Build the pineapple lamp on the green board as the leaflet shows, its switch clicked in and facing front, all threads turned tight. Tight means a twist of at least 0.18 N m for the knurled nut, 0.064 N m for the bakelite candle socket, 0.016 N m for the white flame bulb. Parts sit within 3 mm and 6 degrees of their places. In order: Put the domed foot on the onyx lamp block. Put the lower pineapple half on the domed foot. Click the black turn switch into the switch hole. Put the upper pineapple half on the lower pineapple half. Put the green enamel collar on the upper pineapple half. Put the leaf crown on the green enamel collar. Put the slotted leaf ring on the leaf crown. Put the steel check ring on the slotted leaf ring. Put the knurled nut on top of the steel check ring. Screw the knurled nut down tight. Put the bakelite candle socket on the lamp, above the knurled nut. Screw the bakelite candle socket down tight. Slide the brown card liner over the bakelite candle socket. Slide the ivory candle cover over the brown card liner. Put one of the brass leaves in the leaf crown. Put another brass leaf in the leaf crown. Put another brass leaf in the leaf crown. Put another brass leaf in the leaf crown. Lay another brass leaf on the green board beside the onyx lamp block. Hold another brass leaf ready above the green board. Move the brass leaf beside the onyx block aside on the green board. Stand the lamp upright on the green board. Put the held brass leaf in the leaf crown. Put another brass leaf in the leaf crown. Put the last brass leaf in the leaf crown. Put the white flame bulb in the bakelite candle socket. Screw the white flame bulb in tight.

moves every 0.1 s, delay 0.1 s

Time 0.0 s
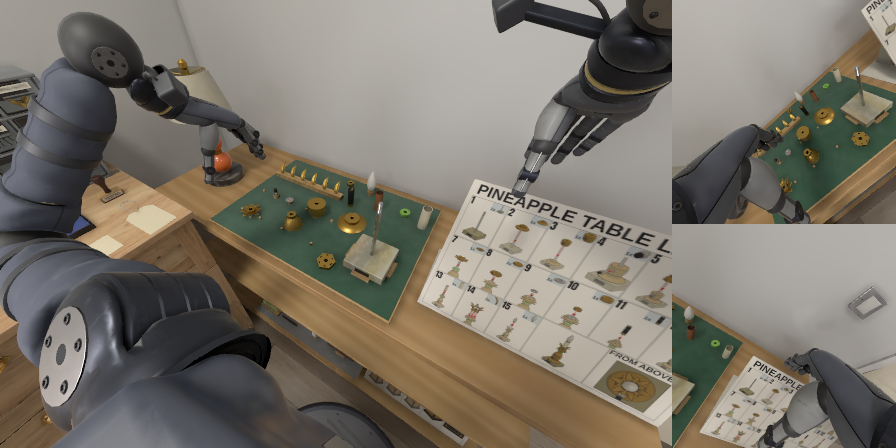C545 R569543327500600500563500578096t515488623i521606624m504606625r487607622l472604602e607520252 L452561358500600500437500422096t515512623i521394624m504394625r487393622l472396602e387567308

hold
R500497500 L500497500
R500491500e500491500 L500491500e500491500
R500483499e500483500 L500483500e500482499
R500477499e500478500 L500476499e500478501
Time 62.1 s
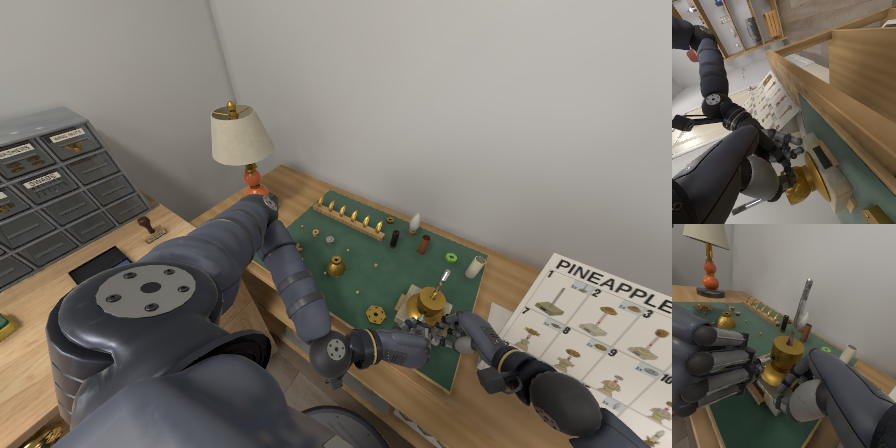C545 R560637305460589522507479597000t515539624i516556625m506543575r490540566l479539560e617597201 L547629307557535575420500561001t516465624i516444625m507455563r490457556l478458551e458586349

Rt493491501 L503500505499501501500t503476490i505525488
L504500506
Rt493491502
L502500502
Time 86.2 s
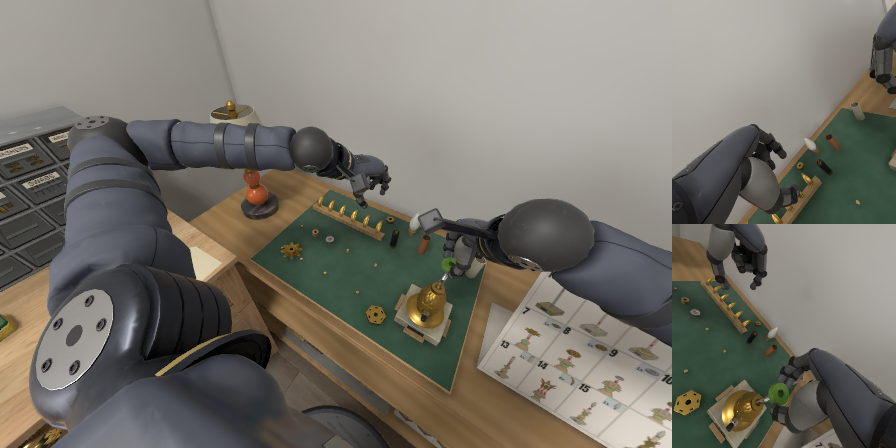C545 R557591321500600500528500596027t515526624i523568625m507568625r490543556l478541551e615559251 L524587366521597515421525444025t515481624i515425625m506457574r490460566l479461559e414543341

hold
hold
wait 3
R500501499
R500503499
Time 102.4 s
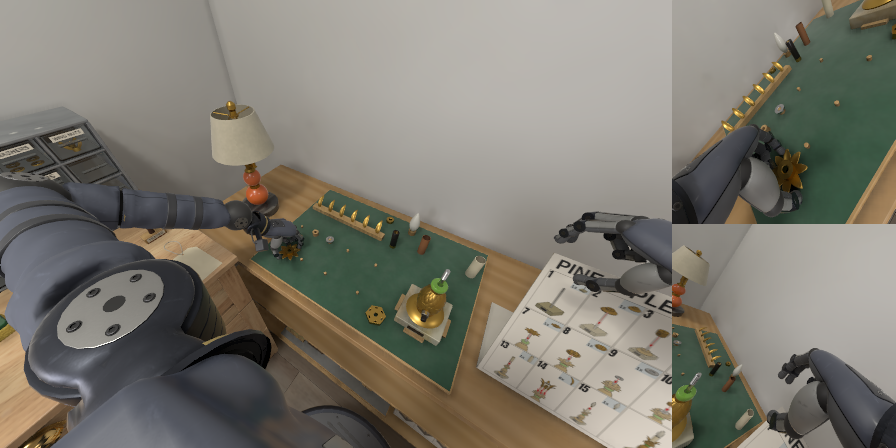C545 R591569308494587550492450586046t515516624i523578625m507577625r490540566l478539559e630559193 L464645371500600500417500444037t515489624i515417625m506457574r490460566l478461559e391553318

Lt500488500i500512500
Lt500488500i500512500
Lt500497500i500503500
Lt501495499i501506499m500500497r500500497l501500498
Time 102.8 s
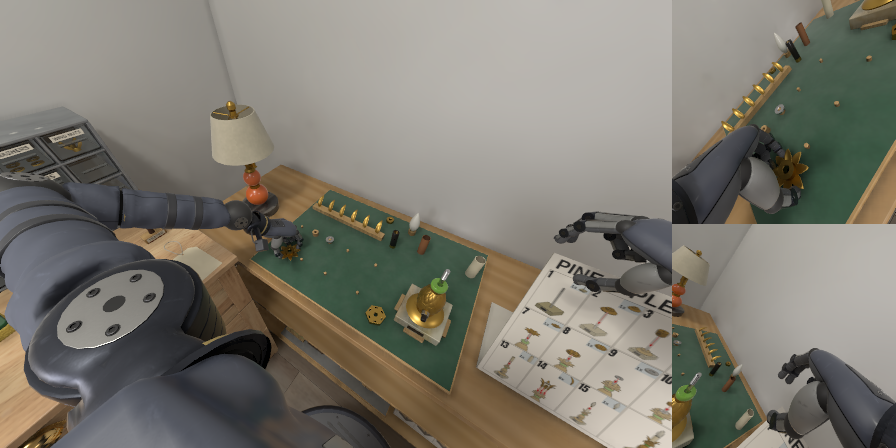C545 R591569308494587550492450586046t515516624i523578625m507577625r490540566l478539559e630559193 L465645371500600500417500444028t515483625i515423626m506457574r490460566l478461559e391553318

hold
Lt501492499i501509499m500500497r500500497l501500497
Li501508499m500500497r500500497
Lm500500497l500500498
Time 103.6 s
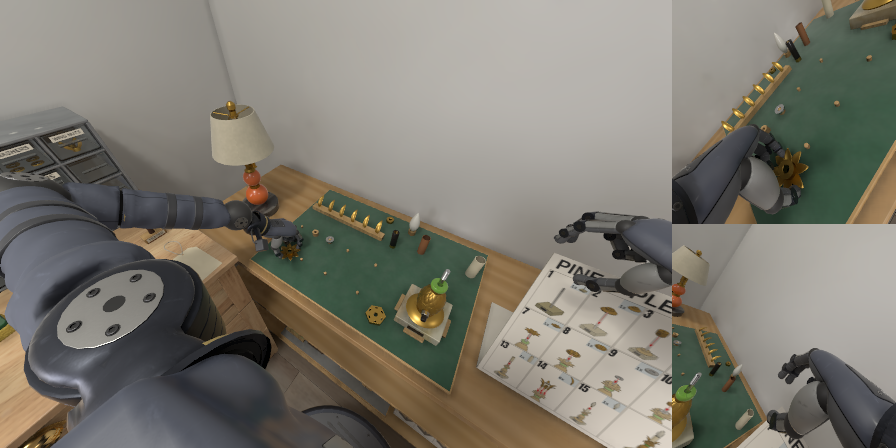C545 R591569308494587550492450586046t515516624i523578625m507577625r490540566l478539559e630559193 L464645371500600500417500444028t515483624i515423625m506456568r490460560l479461555e391553318

hold
L500500500m500499499r499499499l500499499
L500499500
L500497500
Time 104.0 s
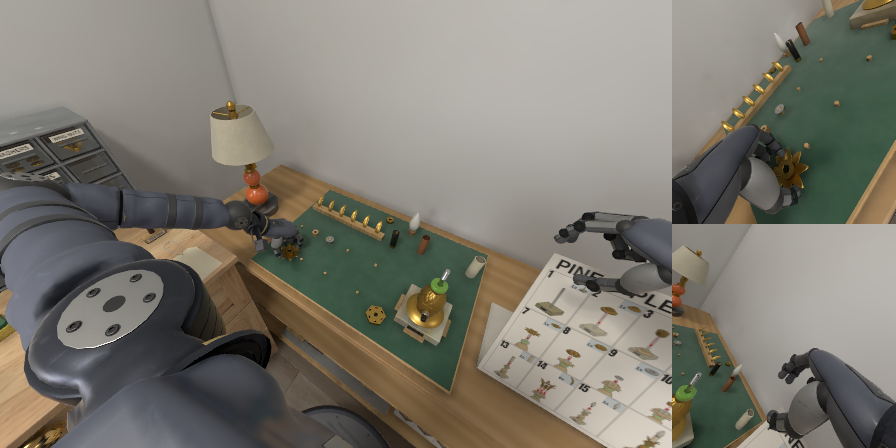C545 R591569308494587550492450586046t515516624i523578626m507577625r490540566l478539559e630559193 L464645371500600500417500444028t515483624i515423625m506456565r490459558l479460553e391553318

L500495500
L500494500
L500493500
L500493500
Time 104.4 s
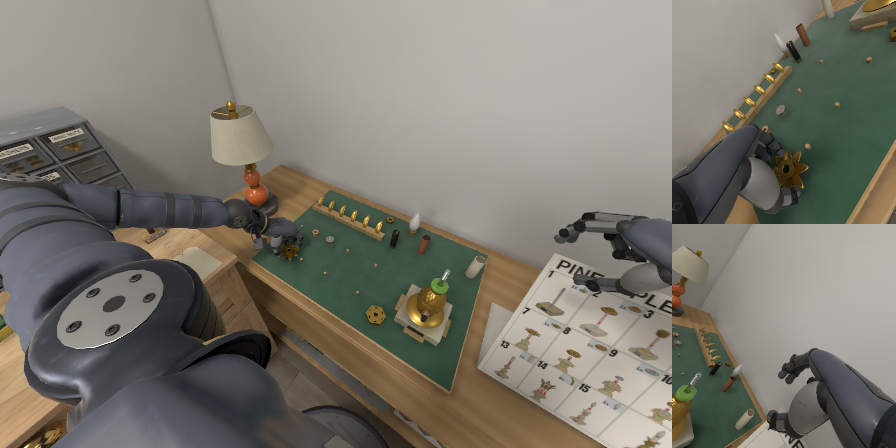C545 R591569308494587550492450586046t515516624i523578625m507577625r490540566l478539559e630559193 L464643371500600500417500444028t515483624i515423625m506455565r490458558l478459552e391553317

L500495500
L500497500
hold
hold
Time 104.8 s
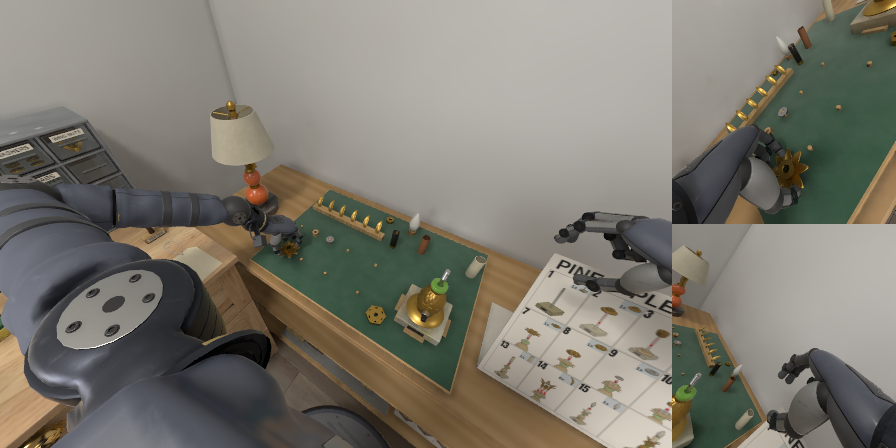C545 R591569308494587550492450586046t515516624i523578626m507577625r490540566l478539559e630559193 L464641371500600500417500444028t515483624i515423625m506455565r490458558l478459552e390553316

hold
L502492499e498503495
L505483497e495502492
L515475491e497502494
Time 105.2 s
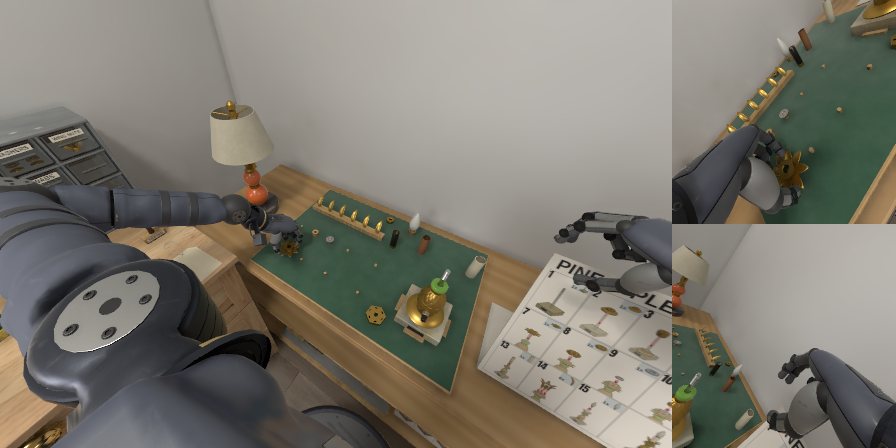C546 R591569308494587549492450586046t515516624i523578625m507577625r490540566l478539559e630559192 L465639371500600500417500444028t515483624i515423625m506455565r490458558l478459552e389553315

L527471485
L536470481499501499500
L539473479
L541475478
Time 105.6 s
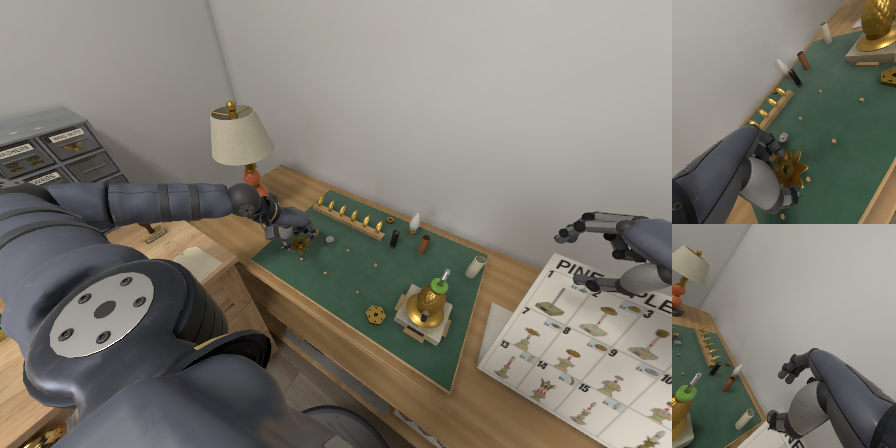C545 R591569308494587550492450586046t515516624i523578625m507577625r490540566l478539559e630559193 L477627364501600499417500445028t515483624i515423625m506455565r490458558l478459552e389554315

L542476477499500499500
L542477477
L542477477499500499500
L542477477499501499500
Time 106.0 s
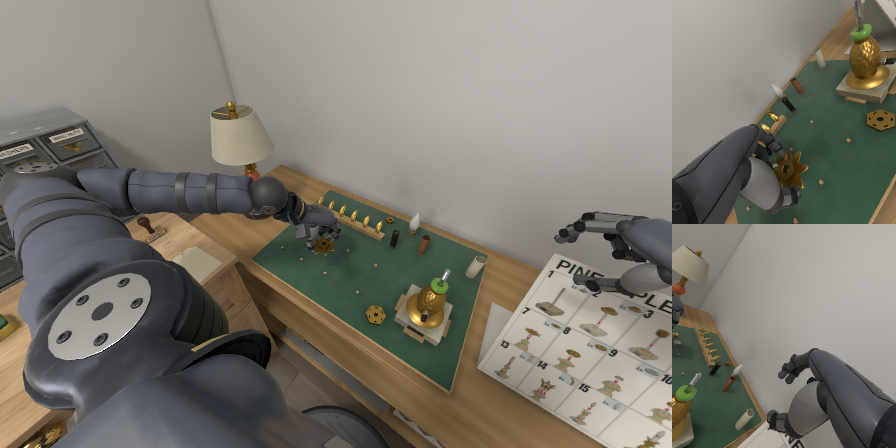C545 R591569308494587550492450586046t515516624i523578625m507577625r490540566l478539559e630559193 L495616354501600499417500445028t515483624i515424625m506455565r490458558l478459552e396553324

L542477477499501499500
Re500499500 L541477477499500499500e536489532
L541477478499500499500
L542476478499500499500
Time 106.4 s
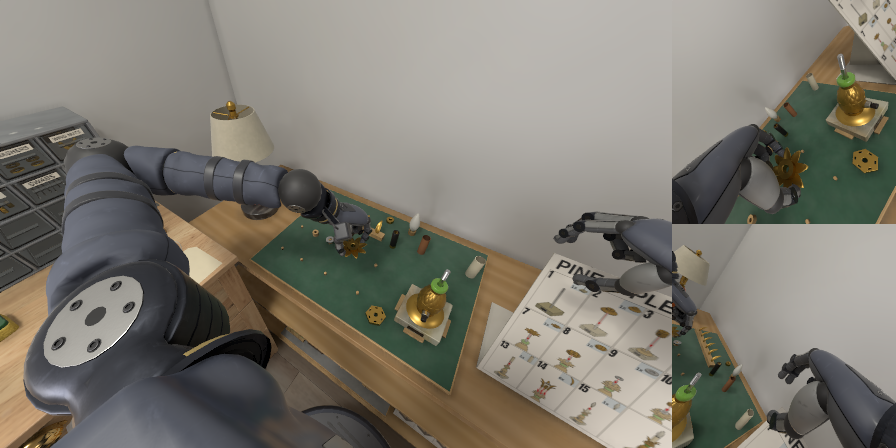C545 R591569308494587550492450586046t515516624i523578625m507577625r490540566l478539559e630559193 L513606344503600497417501445027t515482624i515424625m506455565r490458558l478459552e409550338

L542477477499500499500
L542477477499501499500e550482523
L541477477499501499500e552480518
L541477477499500499500e552481514
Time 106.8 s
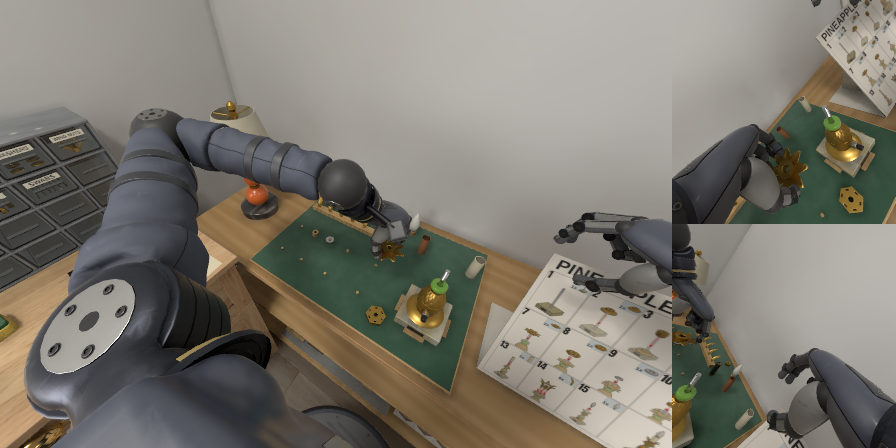C545 R591570308495587550492450586046t515516624i523578625m507577625r490540566l478539559e630559192 L532597334504600496416501446027t515482624i515425625m506455565r490458558l478459552e430544350

L542478477499500499500e555481509
L541481477
L538486479
L529498484500500499500
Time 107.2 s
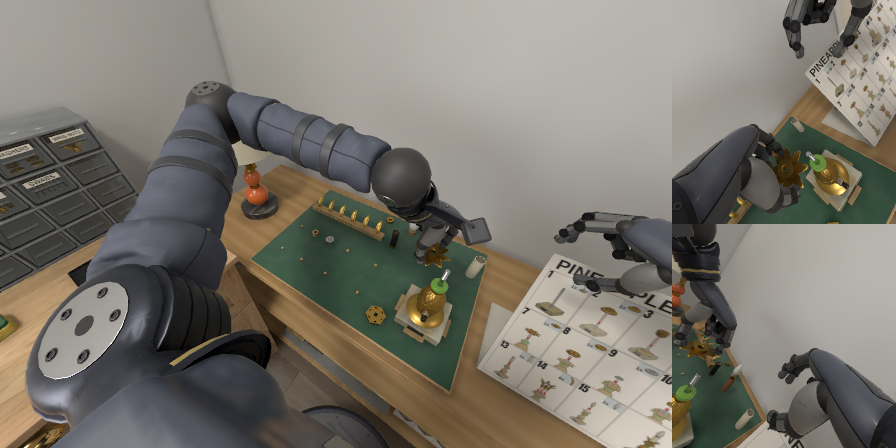C545 R591569308494587550492450586046t515516624i523578625m507577625r490540566l478539559e630559193 L550588325505600495416501446027t515482624i515425625m506455565r490458558l478459552e453535354

L518510490
L508514496
L501512499
L499507500
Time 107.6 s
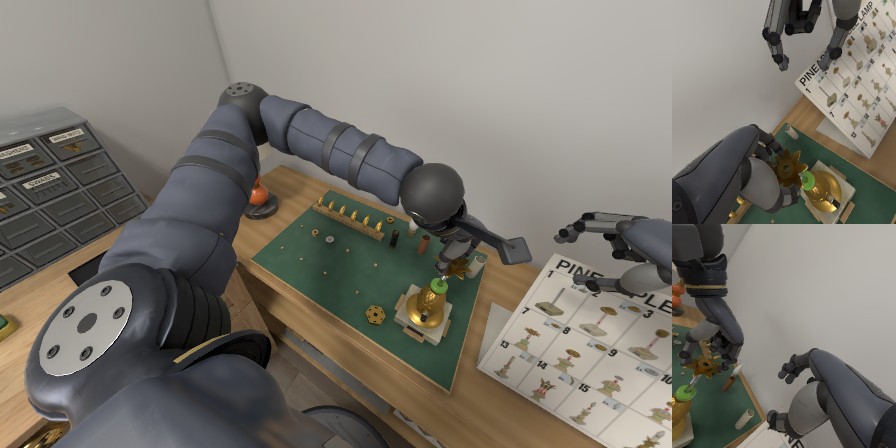C545 R591569308494587550492450586046t515516624i523578625m507577625r490540566l478539559e630559193 L557591321505600495416501445027t515482624i515425625m506455565r490458558l478459552e465536354

hold
hold
hold
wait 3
L500501500500500502500
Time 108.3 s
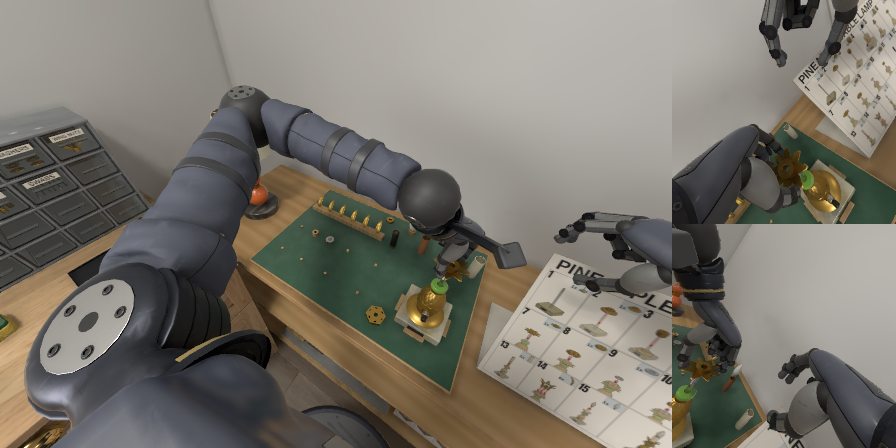C545 R591569308494587550492450586046t515516624i523578625m507577625r490540566l478539559e630559193 L557593321506600495416502446027t515482624i515425625m506455565r490458558l478459552e465537355

L501503500499501503500
L501503500499501503500
L500502500500500503500
hold
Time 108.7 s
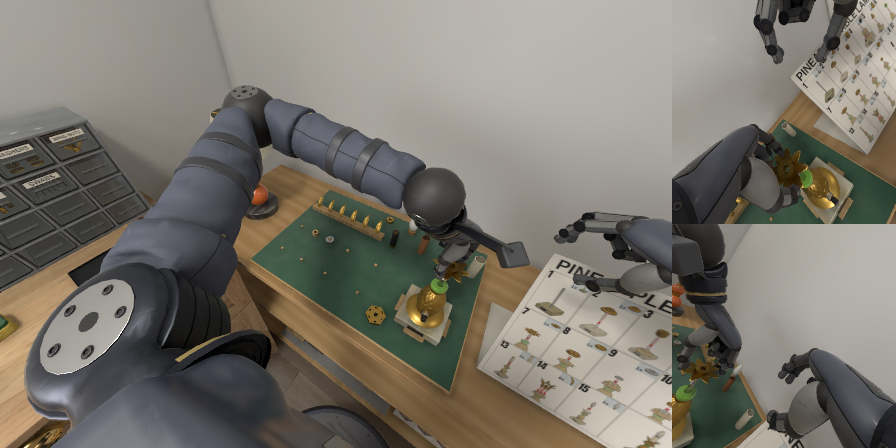C545 R591569308494587550492450586046t515516624i523578626m507577625r490540566l478539559e630559193 L557594321501600494416498446027t515482624i515425625m506455565r490458558l478459552e467537355

hold
L500500500
L500502500
L500505500e502499499
L500506499
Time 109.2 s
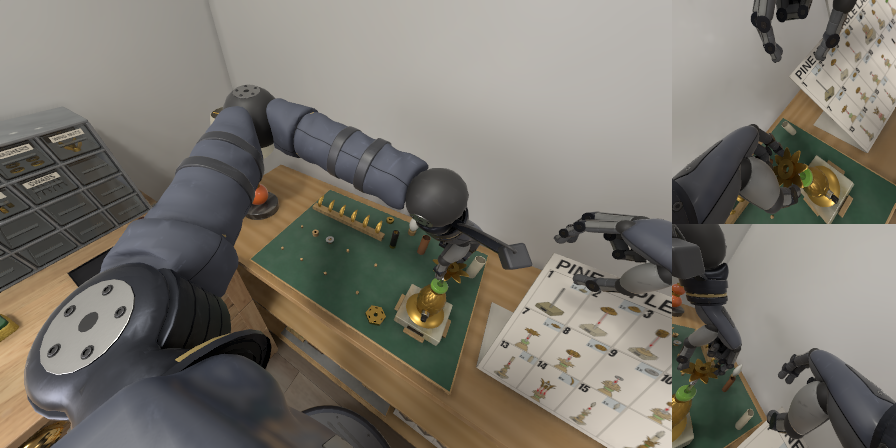C545 R591569308494587550492450586046t515516624i523578626m507577625r490540566l478539559e630559193 L557594321501600494416497446027t515482624i515425625m506455565r490458558l478459552e468537355

L500505499
L499504500
hold
L500500500t501493499i500503500
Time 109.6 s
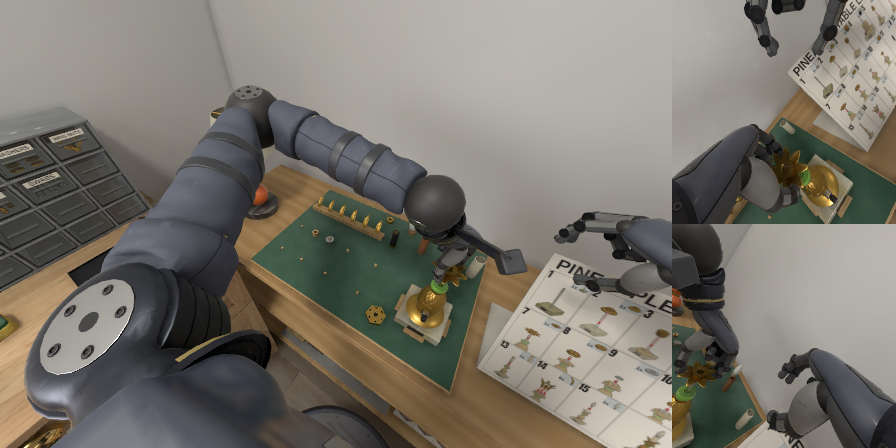C545 R591569308494587550492450586046t515516624i523578625m507577625r490540566l478539559e630559193 L557596321500600494416497446025t515482624i515427625m506455565r490458558l478459552e468537355

L501500500
hold
L501501500
L501504500
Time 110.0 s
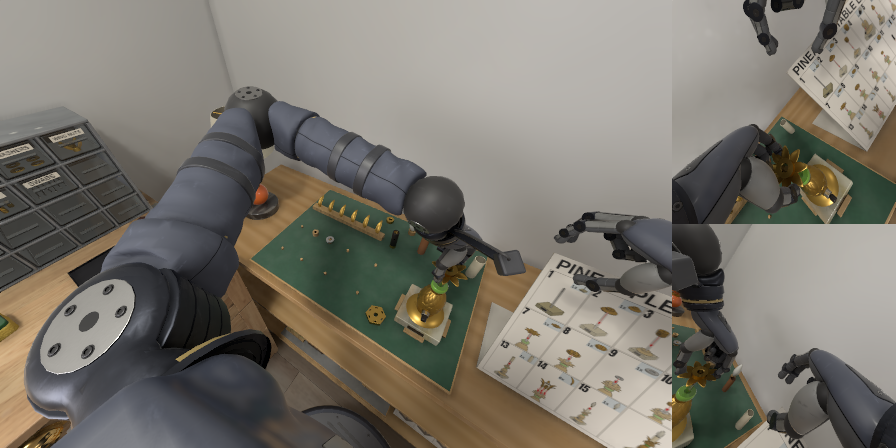C545 R591569308494587550492450586046t515516624i523578626m507577625r490540566l478539559e630559193 L557597321500600494416497446024t515481624i515428625m506455565r490458558l478459552e468537355

L501510501
L500517501
L500520500
L501518500
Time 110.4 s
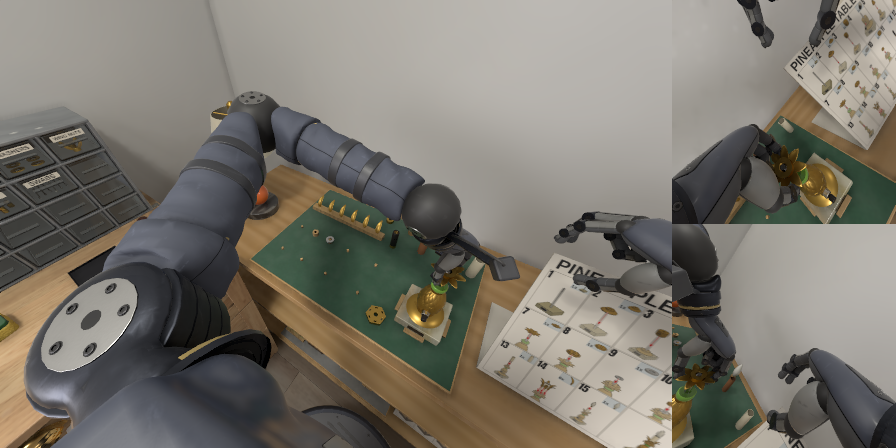C545 R591569308494587550492450586046t515516624i523578625m507577625r490540566l478539559e630559193 L557601321500600494416497446022t515480624i515429625m506455565r490458558l478459552e468540355

L501513500
L500509500t500494499i500504499
L500506499t500495500i500503500m500500501r500500501
Ll501500501
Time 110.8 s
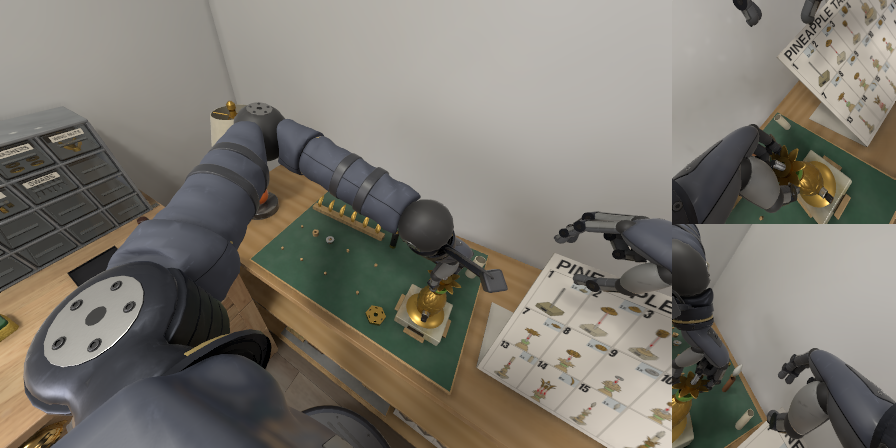C545 R591569308494587550492450586046t515516624i523578625m507577625r490540566l478539559e630559193 L557607321501600494416497446021t516478624i515429625m506455564r490458558l478459552e469544355

Lm500501502
L500500500t500495499r500500501
Lt500494499i500504499m500500501
Lt500495499
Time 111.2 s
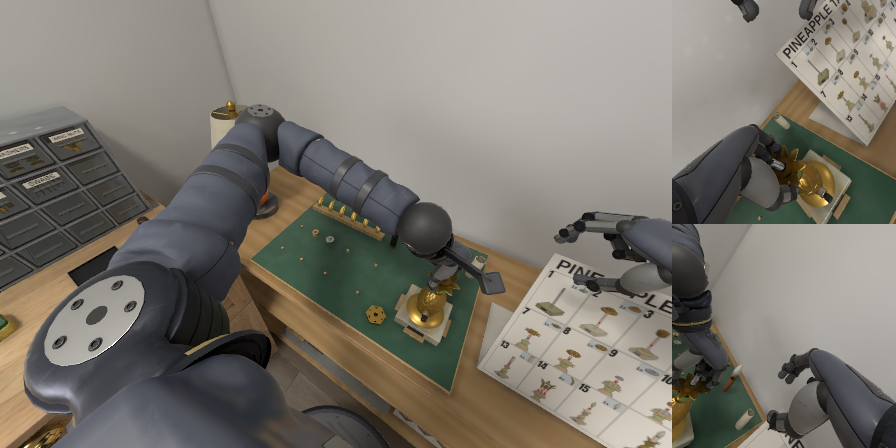C545 R591569308494587550492450586046t515516624i523578625m507577625r490540566l478539559e630559193 L557608321501600494416497446021t515478624i515429625m506456566r490458559l479459553e469544355

Lt500496499i501503499
Li501502500m500500501
hold
Lt500498500i500501500
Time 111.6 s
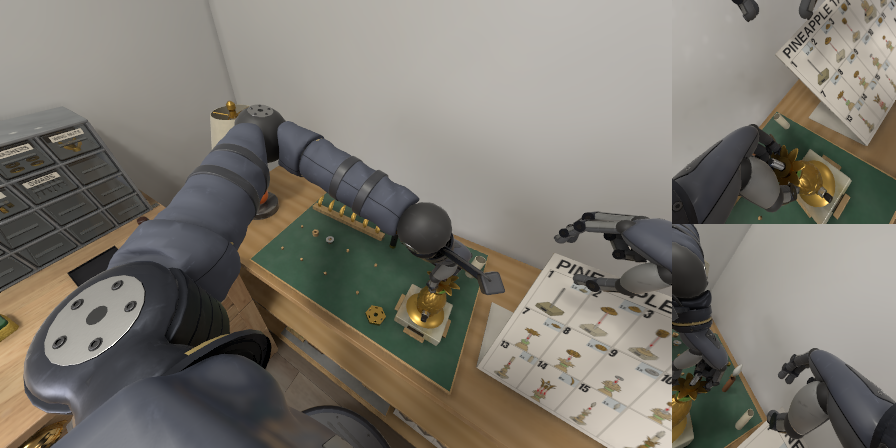C545 R591569308494587550492450586046t515516624i523578625m507577625r490540566l478539559e630559193 L557608321501600494416497446020t515478624i515429625m506456566r490458559l479459553e469544355

Lt500500501i500501500m500500499
Lt500502500i500499500
Lt500502500i499498500
Lt500503500i499496500
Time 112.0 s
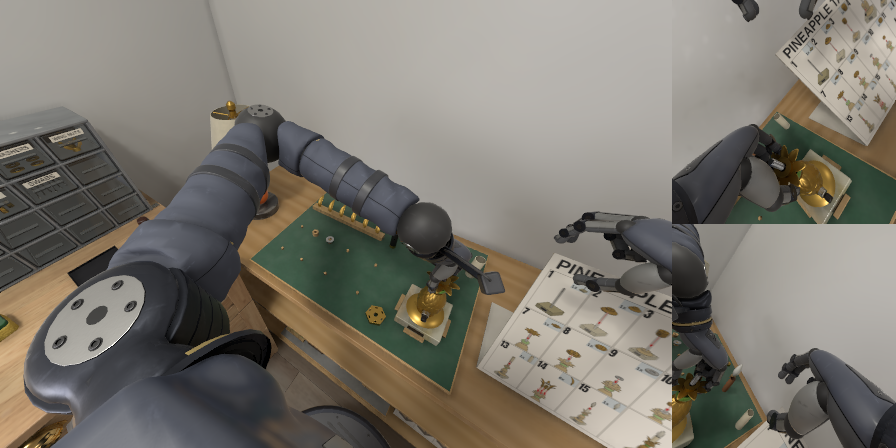C545 R591569308494587550492450586046t515516624i523578625m507577625r490540566l478539559e630559193 L557608321501600494416497446022t515480625i515428625m506456566r490458559l479459553e469544355

Lt500503500i500497500
Lt500503500i500497500
hold
hold
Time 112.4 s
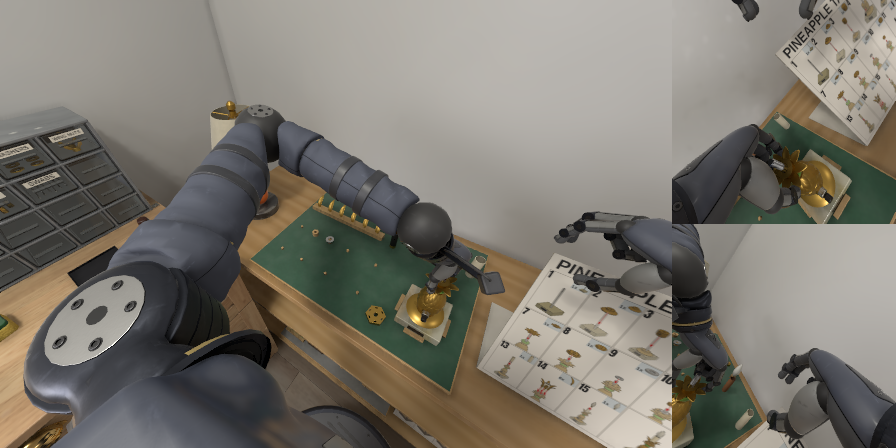C545 R591569308494587550492450586046t515516624i523578625m507577625r490540566l478539559e630559193 L557608321501600494416497446028t515483624i515424625m506456566r490458559l479459553e469544355

hold
Li500501500m500500501
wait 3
Lt500499500m500499500
hold
hold
Rt500494500i500506500m500506500 Lt500507500i500493500m500500502r500500502l500501502
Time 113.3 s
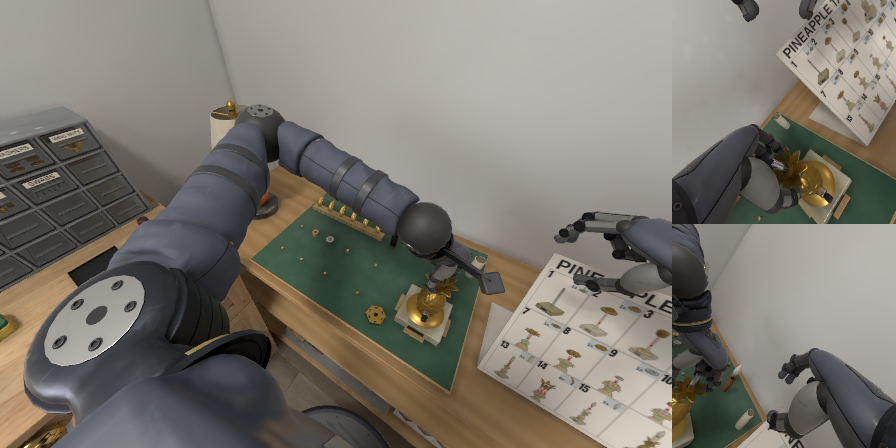C545 R591569308494587550492450586046t515516624i523578625m507577625r490540566l478539559e630559193 L557608321501600494416497446029t515484624i515424625m506455566r490458559l479459553e469544355

Lt500509500i501490500m500500503r500501505
Lt500507500m500502506
Li500497500m500501507r500502503l500500502
Lm500501507r500500502
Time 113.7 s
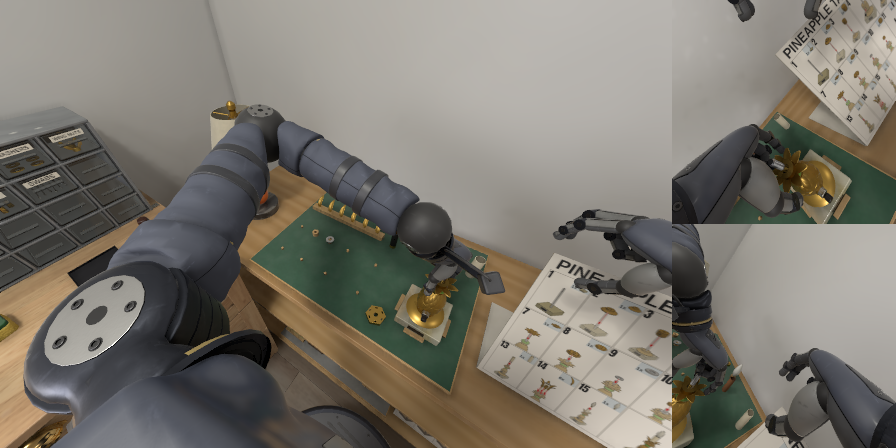C545 R591569308494587550492450586057t515511624i523583626m507583625r490540566l478539559e630559193 L557608321501600494416497446041t515492625i516414625m506457571r490459564l478460556e469544355

Lm500499506r500500502l500500502
Ll500500502
Lm500499503
L500497500
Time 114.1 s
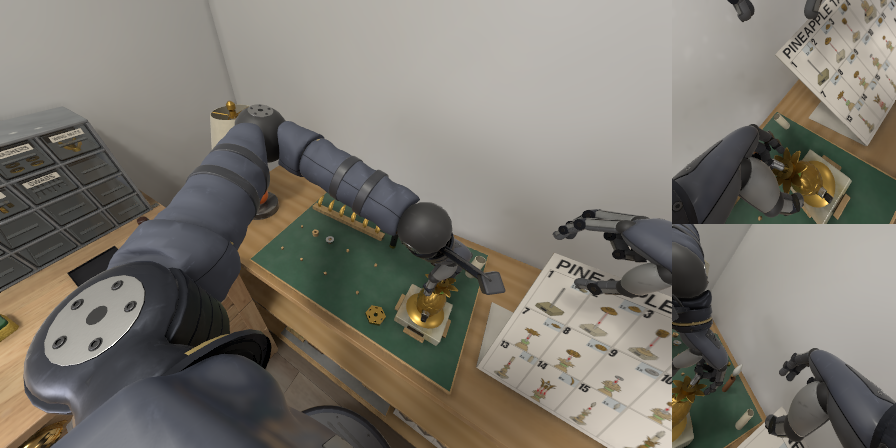C545 R591569308494587550492450586058t515510624i523583625m507583625r490540566l478539559e630559193 L557608321501600494416497446041t515492624i515415625m506456578r490460566l478460558e469544355

L500491500l501501501
L500482501e497486499
L500471501m500500497
R497501500 L498466504m500500496
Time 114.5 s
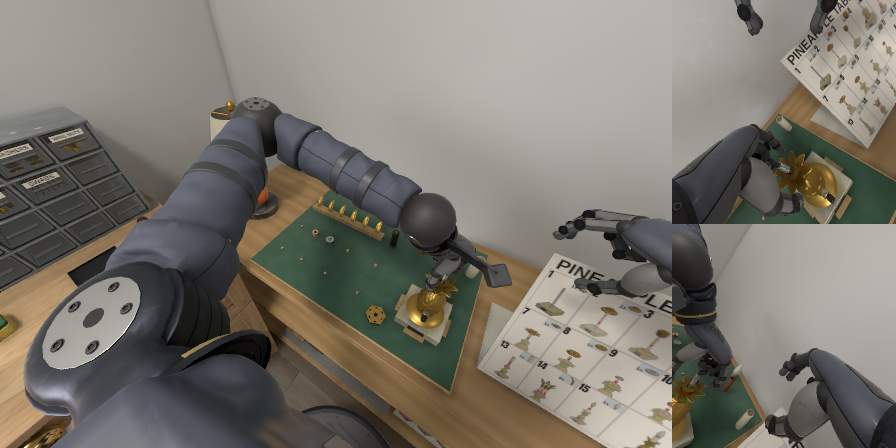C545 R591569308494587550492450586058t515510624i523583625m507583625r490540566l478539559e630559193 L557602321501600494416497446042t515492624i515415625m506456579r490460566l479461559e469541355

R491504501 L495469509501501499500
R481509504499501500500 L490476519503503496500
R468516507497502500500 L482485532507507490500
R456521509495503499500 L474492544510510485500m500500499e428516496
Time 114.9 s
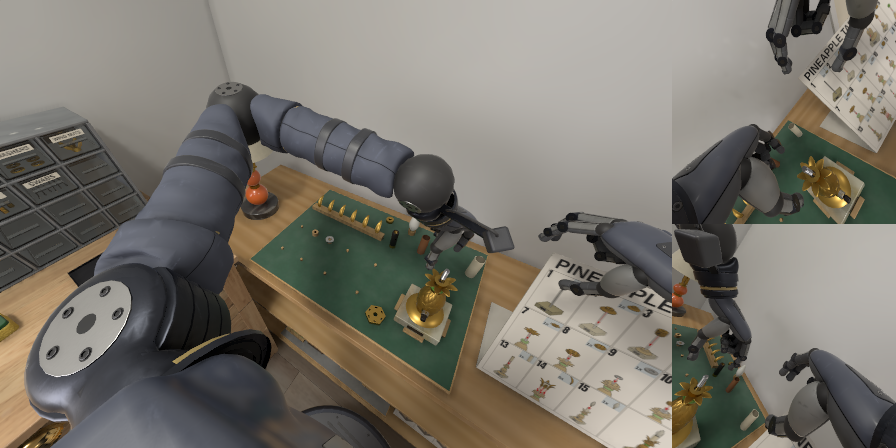C545 R585572309495587549493451587058t515510624i523583625m507583625r490540566l478539559e630560196 L554590328505600498414503449042t515492625i515415625m506456575r490460566l479461559e461536355

R448525511492505499500 L469498550511511481500e419523487
R444526512490506499500 L469501550511512480500
R444527511489507499500 L471503546510512480500
R445527511488507500500 L475503541508509483500
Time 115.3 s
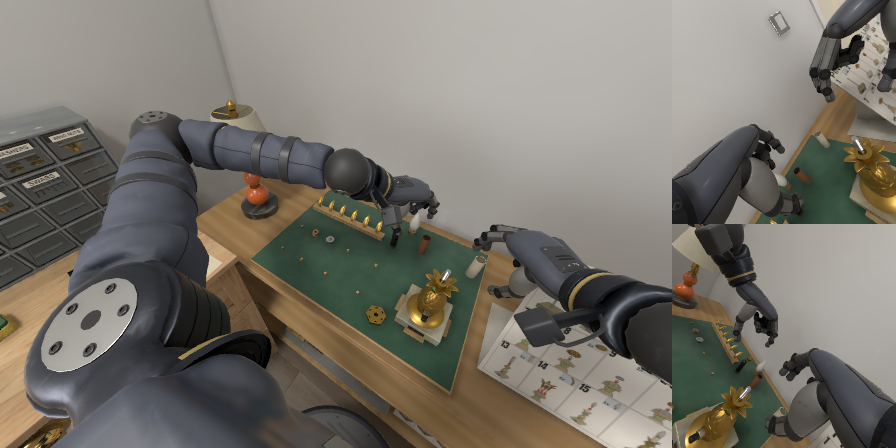C545 R566582313498592539498460592058t515510624i523583625m507583625r490540566l478539559e628567219 L544589346529595509412530464042t515492625i515415625m506456574r490460566l479461559e430545350

R446527511488507500500e465507572 L480502534505506488500
R447530511488507500500e459507565 L487501525502504493500
R451536510488507500500e456513554 L492500516
R457543508488507501500e458519540 L496500509500500499500
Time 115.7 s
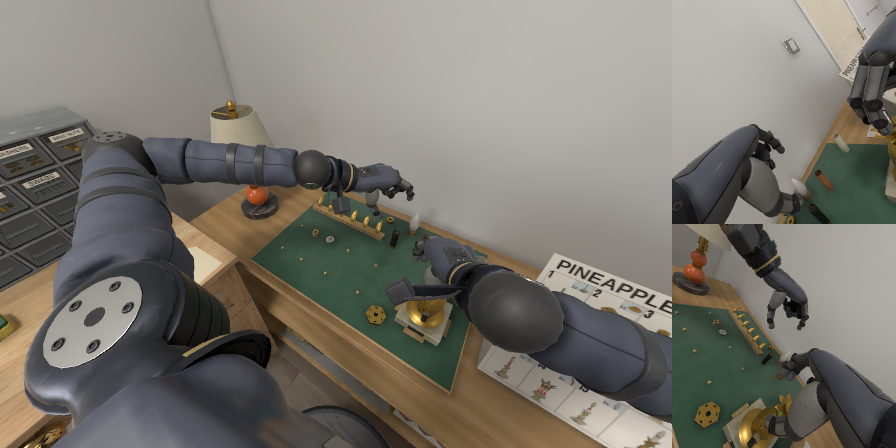C545 R543595317501597523508477597058t515510624i523583625m507583625r490540566l478539559e613571250 L536589361547587513416549477042t515492625i515415625m506456574r490460566l479461559e414549341

R467550507489507501500e464524525 L499500503
R477553505490506501500e473527512
R488555503492505502500e482526502
R495551501495503501500e490523495
